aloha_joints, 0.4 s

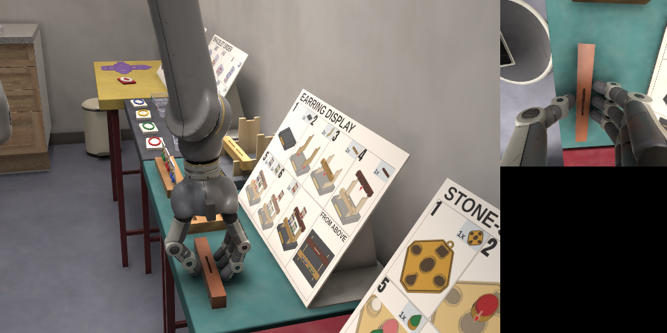R joints 24 45 -7 123 31 12 -52, 444 -219 828, 7 -1 -100, 97 -23 7, 28, tips 0 -26 176, 30 24 178, 0 25 178, -30 24 178. Torso joints 844. Base. Camera 127 -923 1338, 45 81 -38, 88 -47 4
[0.425, 0.778, -0.118, 2.145, 0.534, 0.218, -0.904, 0.18, 0.000, -0.026, 0.176, 0.030, 0.024, 0.178, 0.000, 0.025, 0.178, -0.030, 0.024, 0.178, 0.844, 0.000, 0.000, 0.000]

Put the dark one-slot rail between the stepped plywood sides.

[0.424, 0.777, -0.119, 2.145, 0.534, 0.219, -0.904, 0.12, 0.000, -0.024, 0.175, 0.030, 0.020, 0.178, 0.000, 0.018, 0.178, -0.030, 0.020, 0.178, 0.844, 0.000, 0.000, 0.000]
